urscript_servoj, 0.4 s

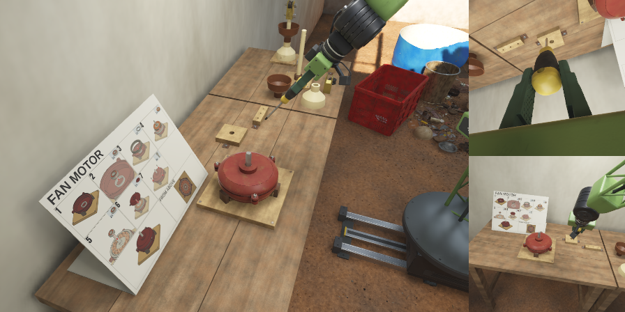R joints 1 27 109 -51 26 -96, 871 -100 252, 42 -35 -84, 66 75 1, 32. Torso joints 580. Base. Camera 1228 705 728, -16 -74 -65, -98 21 0
servoj([0.0207, 0.4744, 1.8987, -0.8947, 0.4565, -1.6785])
rq_move(176)
set_torso([0.580])
set_base([0.000, 0.000, 0.0000])

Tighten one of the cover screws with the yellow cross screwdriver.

servoj([0.0113, 0.5103, 1.7261, -0.4211, 0.6418, -2.1103])
rq_move(255)
